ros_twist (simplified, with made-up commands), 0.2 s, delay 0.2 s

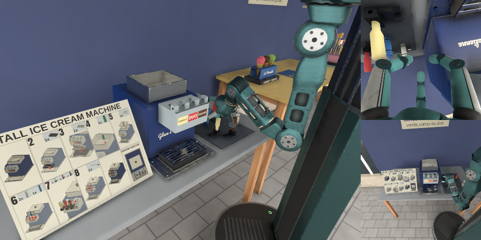R 359 -205 853, 65 -43 -62, 76 34 56, 42, tips 0 -29 152, 26 15 152, -26 15 152. Base. Camera 432 731 1312, 4 -88 -47, -100 -8 5

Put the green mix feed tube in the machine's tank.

twist: {linear: {x: 0.019, y: -0.187, z: 0.021}, angular: {x: -0.20, y: 0.53, z: 0.45}}
gripper: {position: 0.041}
thumb: {thumb_x: 0.000, thumb_y: 0.000, thumb_z: 0.000}
index: {index_x: 0.000, index_y: 0.000, index_z: 0.000}
middle: {middle_x: 0.000, middle_y: 0.000, middle_z: 0.000}
cmd_vel: {linear: {x: 0.000, y: 0.000}, angular: {z: 0.00}}
